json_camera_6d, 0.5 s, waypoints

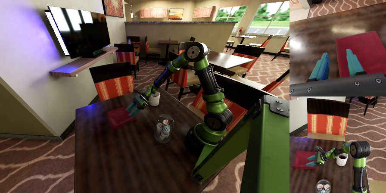R -100 105 641, -71 70 2, -50 -52 69, 42. Camera 1385, 0 -80 -61
{"arm": {"position": [-0.100, 0.105, 0.641], "rotation": [-0.498, -0.482, -0.721, -0.499, -0.521, 0.692], "gripper": 0.042}}

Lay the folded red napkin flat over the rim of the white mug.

{"arm": {"position": [-0.134, 0.152, 0.651], "rotation": [-0.495, -0.480, -0.724, -0.505, -0.519, 0.689], "gripper": 0.042}}
